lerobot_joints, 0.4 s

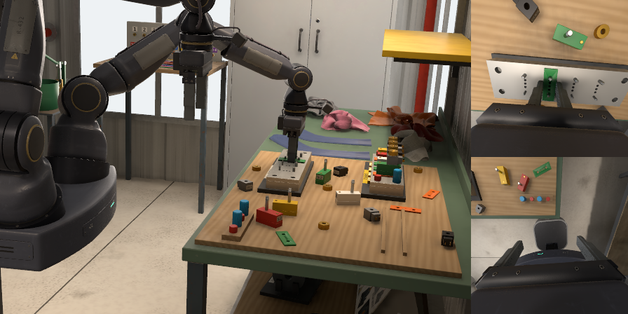R joints 93 -44 104 91 23 82 10, 377 -9 285, 0 0 -100, 0 -100 0, 110. L joints 27 49 3 57 -22 67 -22, 564 471 66, 0 0 -100, -9 -100 0, 25. Torso joints 541. Base. Camera 626 -1330 562, -12 96 -27, 99 13 4
{"right_j1.pos": 92.7, "right_j2.pos": -43.7, "right_j3.pos": 104.5, "right_j4.pos": 91.2, "right_j5.pos": 22.9, "right_j6.pos": 82.1, "right_j7.pos": 10.3, "right_grip.pos": 100, "left_j1.pos": 26.5, "left_j2.pos": 48.9, "left_j3.pos": 3.1, "left_j4.pos": 56.8, "left_j5.pos": -22.4, "left_j6.pos": 67.2, "left_j7.pos": -22.2, "left_grip.pos": 23, "t1.pos": 540.8, "forward.pos": 0.0, "left.pos": 0.0, "turn_left.pos": 0.0}

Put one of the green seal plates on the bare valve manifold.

{"right_j1.pos": 92.7, "right_j2.pos": -43.8, "right_j3.pos": 104.5, "right_j4.pos": 91.2, "right_j5.pos": 22.9, "right_j6.pos": 82.2, "right_j7.pos": 10.4, "right_grip.pos": 100, "left_j1.pos": 26.6, "left_j2.pos": 49.1, "left_j3.pos": 3.1, "left_j4.pos": 56.6, "left_j5.pos": -22.3, "left_j6.pos": 67.3, "left_j7.pos": -22.3, "left_grip.pos": 36, "t1.pos": 540.6, "forward.pos": 0.0, "left.pos": 0.0, "turn_left.pos": 0.0}
